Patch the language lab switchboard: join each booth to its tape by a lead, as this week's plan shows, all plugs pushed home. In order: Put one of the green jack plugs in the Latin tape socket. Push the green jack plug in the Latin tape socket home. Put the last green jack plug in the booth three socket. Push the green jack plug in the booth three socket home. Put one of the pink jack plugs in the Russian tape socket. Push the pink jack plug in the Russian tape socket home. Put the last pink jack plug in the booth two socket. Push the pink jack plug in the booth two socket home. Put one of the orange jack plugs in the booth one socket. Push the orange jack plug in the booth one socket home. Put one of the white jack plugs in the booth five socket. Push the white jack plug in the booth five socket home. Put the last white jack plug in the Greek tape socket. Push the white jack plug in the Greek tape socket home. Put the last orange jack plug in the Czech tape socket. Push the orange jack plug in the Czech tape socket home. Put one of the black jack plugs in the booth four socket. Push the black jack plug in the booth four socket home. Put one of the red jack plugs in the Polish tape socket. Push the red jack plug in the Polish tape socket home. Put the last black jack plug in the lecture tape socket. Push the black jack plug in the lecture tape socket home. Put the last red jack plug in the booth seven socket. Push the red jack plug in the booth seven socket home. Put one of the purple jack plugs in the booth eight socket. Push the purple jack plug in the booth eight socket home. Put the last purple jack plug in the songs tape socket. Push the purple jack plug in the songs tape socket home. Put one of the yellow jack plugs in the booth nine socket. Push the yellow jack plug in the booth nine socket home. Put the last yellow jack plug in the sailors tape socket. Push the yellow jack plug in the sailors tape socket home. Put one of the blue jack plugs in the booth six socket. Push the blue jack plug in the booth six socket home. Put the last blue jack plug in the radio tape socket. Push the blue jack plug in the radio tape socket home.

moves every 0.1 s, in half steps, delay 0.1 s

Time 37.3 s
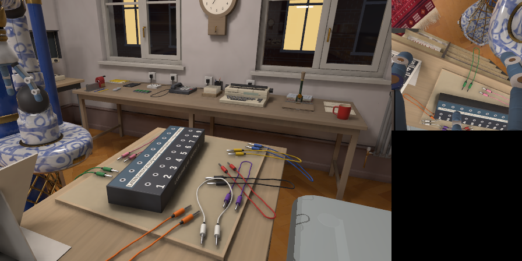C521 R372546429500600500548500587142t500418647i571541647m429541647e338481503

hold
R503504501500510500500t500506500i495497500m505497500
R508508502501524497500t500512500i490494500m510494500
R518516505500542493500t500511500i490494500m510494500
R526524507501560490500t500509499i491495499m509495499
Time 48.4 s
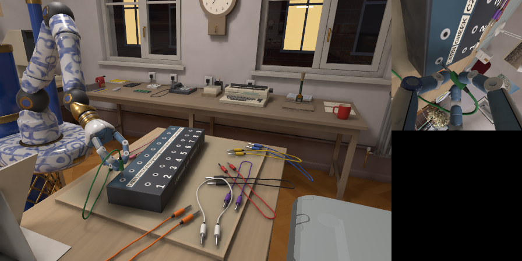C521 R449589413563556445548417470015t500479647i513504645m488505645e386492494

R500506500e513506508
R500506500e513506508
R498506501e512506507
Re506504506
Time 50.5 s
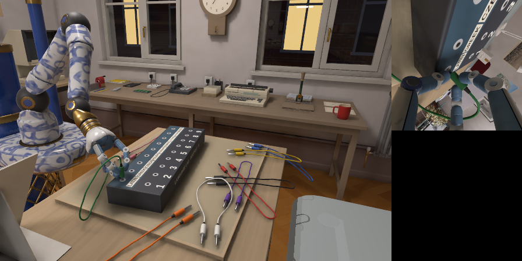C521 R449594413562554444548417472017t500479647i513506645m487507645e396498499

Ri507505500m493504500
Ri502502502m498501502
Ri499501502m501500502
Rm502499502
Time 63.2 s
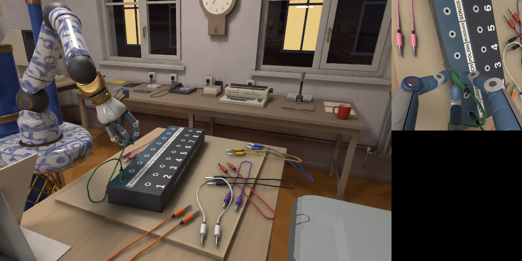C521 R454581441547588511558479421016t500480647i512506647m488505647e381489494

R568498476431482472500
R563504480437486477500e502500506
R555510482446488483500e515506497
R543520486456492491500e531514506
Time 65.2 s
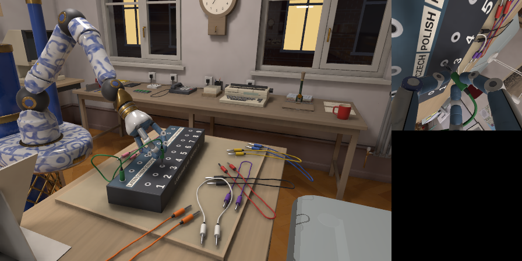C521 R475590434562568461563427474016t500480647i512507647m488505647e392496503

R500506500
hold
hold
hold
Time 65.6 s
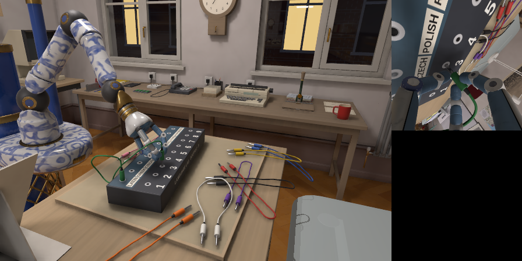C521 R475591434562568461563427474016t500480647i512507647m488505647e393497504

R500504500502500499500
R498508501
R498512501
R500512500499500498500
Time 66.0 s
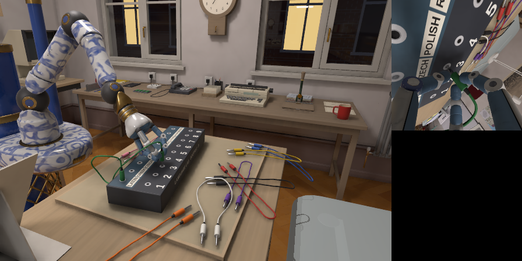C521 R475592434562568462563427473016t500480647i512507647m488506647e394498505

R499512498
R500514500
hold
R500504500
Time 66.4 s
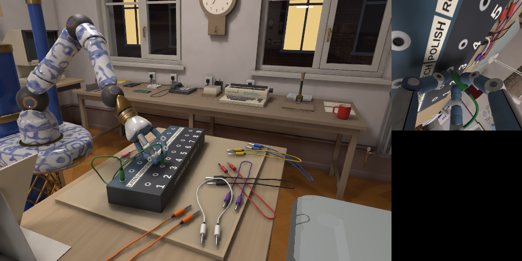C521 R475594434563567462562426473017t500480647i512508647m488507647e396500507

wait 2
Rt500494500i510506500m490506500
Ri509505499m491505499
Ri509505498m491505498
Rt500497500i505502500m494503500
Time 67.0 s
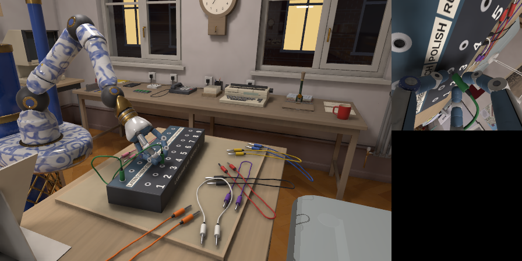C521 R475595434563567461562427473027t500476646i517511646m483510646e397500507

Rt500495500i500500501m499500501
Rt500494501m502499502
Rt500493501i497498501
Rt500493502
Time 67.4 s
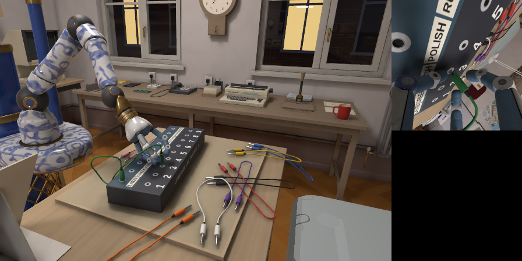C521 R475595434563567461562427473033t500474646i520513647m479511647e397500507

Rt500493503
R499502498
Rt500494504
hold
R502502499
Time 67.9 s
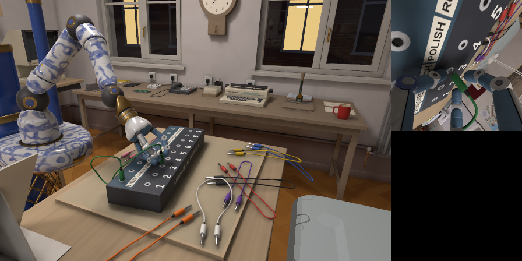C521 R475594434563567462562427473031t500474647i519511647m481511647e397500507

R505494497504502499500t500493502
R507484496508502497500t500493500
R508476494508502494500t500495498
R505474497508504494500t500501498
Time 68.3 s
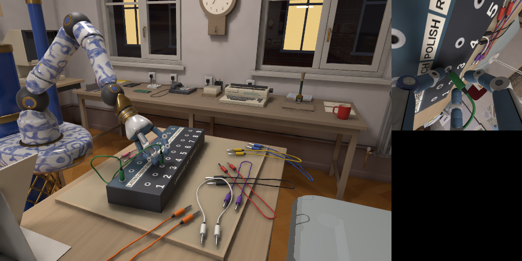C521 R475592434563568463561427470034t500468648i519511647m481511647e393497503

R502482496t500504499i501500500
R501492497t500504500m499501500
Rt500503500
Rt500502500
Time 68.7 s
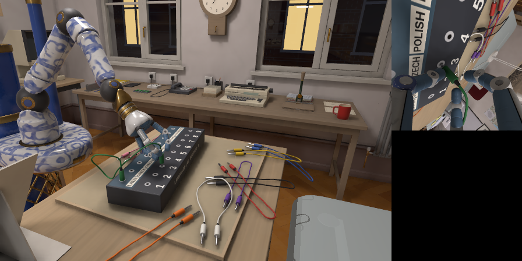C521 R476589433564568464559427467032t500471647i519511647m481510647e391495501

Ri492495500m509495500
Ri489493499m511494499
Ri488493498m512494498
Ri490494497m510495497
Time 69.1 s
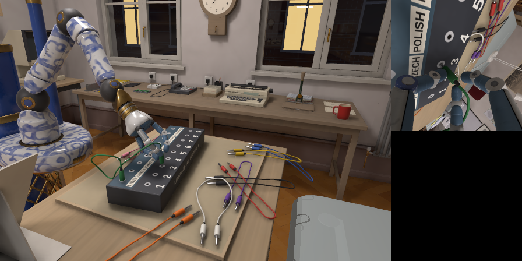C521 R476589433564568464559427467020t500473647i512507647m488506647e391495501

hold
Ri490495496m509495496
R500500500i486494494m513494494
Ri484493492m516493491
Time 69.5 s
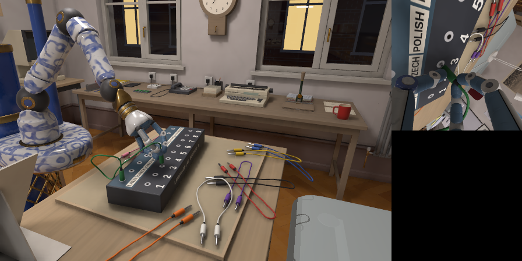C521 R476589433564568464559427467013t500473647i508504646m492503646e391495501

Ri482493489m518493489
Ri480493487m520493487
Ri480495487m520494487
hold
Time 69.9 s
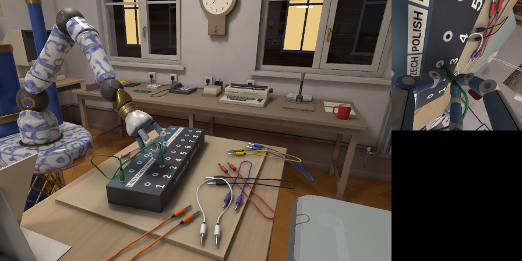C521 R476589433564568464559427467011t500473647i506503646m494502646e391495500

hold
R497508499
R497512499
R497516499i498497498m502499499
R499520503t500501500m501498499
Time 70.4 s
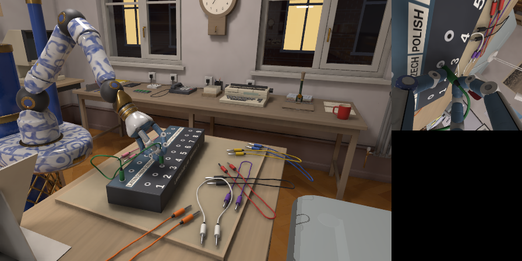C521 R476590433564568464559426467011t500473647i505507646m496505645e393496501

R501524502t500501499
R503524501i498494498m502493498
R501524502t500499500i497489496m502488497
R501520502i495484494m503485496
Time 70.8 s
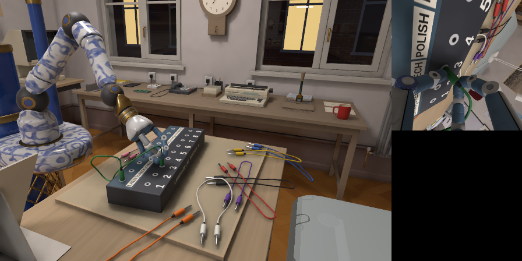C521 R476593433564568464559426467013t500474646i506508646m495506645e395498502

R500516500t500500501i493480491m504482495
Ri491478488m505479493
Rt500502500i490477486m507479491
Rt500503499m507479490
